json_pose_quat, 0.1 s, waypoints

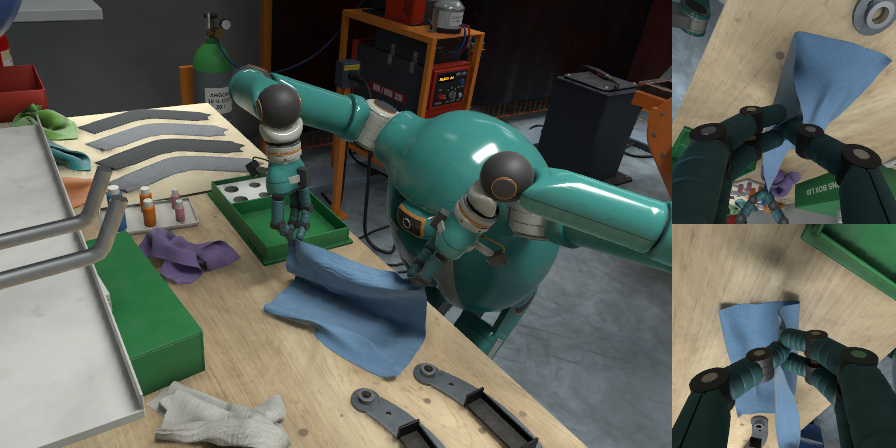R 478 -10 118, -6 13 -99, -92 -40 0, 0, tips 0 -4 143, 12 5 145, -12 6 145. L 380 214 121, 16 -38 -91, 87 50 -5, 0, tips 0 6 143, 12 -6 145, -12 -7 145. Base. Camera 978 697 654, -56 -66 -51, -79 61 7
{"right": {"position": [0.478, -0.010, 0.118], "rotation": [0.038, -0.835, 0.546, 0.063], "gripper": 0.000, "thumb": [0.000, -0.004, 0.143], "index": [0.012, 0.005, 0.145], "middle": [-0.012, 0.006, 0.145]}, "left": {"position": [0.380, 0.214, 0.121], "rotation": [0.170, 0.486, 0.848, -0.129], "gripper": 0.000, "thumb": [0.000, 0.006, 0.143], "index": [0.012, -0.006, 0.145], "middle": [-0.012, -0.007, 0.145]}, "base": [0.000, 0.000, 0.000]}

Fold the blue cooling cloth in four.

{"right": {"position": [0.498, 0.001, 0.109], "rotation": [0.053, -0.825, 0.558, 0.074], "thumb": [0.000, 0.002, 0.140], "index": [0.012, 0.001, 0.143], "middle": [-0.012, 0.002, 0.143]}, "left": {"position": [0.401, 0.226, 0.112], "rotation": [0.158, 0.472, 0.858, -0.126], "thumb": [0.000, 0.001, 0.141], "index": [0.012, -0.001, 0.143], "middle": [-0.012, -0.002, 0.143]}}
